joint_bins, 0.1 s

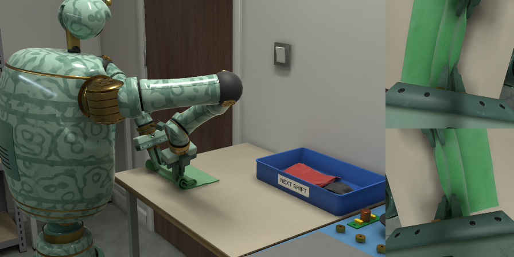R joints 106 27 -129 122 -134 47 6, 392 -55 834, 15 33 -93, 99 0 15, 9. L joints 96 37 -118 124 -137 57 -9, 393 79 833, 15 -33 -93, -99 0 -16, 10. Torso joints 295. Base. Camera -459 -1491 1491, 51 81 -28, 84 -54 -2

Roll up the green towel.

129 128 128 126 137 126 123 10 129 128 129 127 135 128 125 12 128 128 128 128
